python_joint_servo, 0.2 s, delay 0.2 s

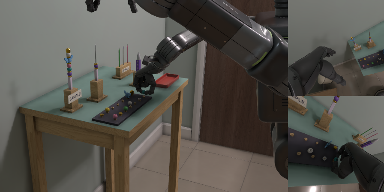R joints 89 54 -96 120 -138 86 -81, 489 -244 12, 0 1 -100, 88 -47 0, 3, tips 17 33 107, 18 59 108, 7 44 67, -10 41 59, -22 41 54. L joints 131 24 -82 90 87 -96 66, 502 53 377, 0 0 -100, -100 0 0, 96, tips 15 12 123, 21 -106 124, 4 -106 125, -13 -107 122, -28 -104 102. Torso joints 205. Camera 155 1012 507, 24 -90 -36, -96 -26 1
right.servo_j([1.552, 0.942, -1.674, 2.095, -2.406, 1.500, -1.408])
right.gripper.move(0.003)
right.move_thumb(0.017, 0.033, 0.107)
right.move_index(0.018, 0.059, 0.108)
right.move_middle(0.007, 0.044, 0.067)
right.move_ring(-0.010, 0.041, 0.059)
right.move_little(-0.022, 0.041, 0.054)
left.servo_j([2.290, 0.413, -1.439, 1.574, 1.518, -1.681, 1.156])
left.gripper.move(0.096)
left.move_thumb(0.015, 0.012, 0.123)
left.move_index(0.021, -0.106, 0.124)
left.move_middle(0.004, -0.106, 0.125)
left.move_ring(-0.013, -0.107, 0.122)
left.move_little(-0.028, -0.104, 0.102)
torso.move(0.205)

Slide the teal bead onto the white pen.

right.servo_j([1.669, 0.932, -1.633, 2.086, -2.278, 1.548, -1.495])
right.gripper.move(0.000)
right.move_thumb(0.017, 0.035, 0.105)
right.move_index(0.018, 0.055, 0.107)
right.move_middle(0.007, 0.044, 0.066)
right.move_ring(-0.010, 0.042, 0.059)
right.move_little(-0.021, 0.040, 0.054)
left.servo_j([2.292, 0.412, -1.438, 1.573, 1.519, -1.682, 1.155])
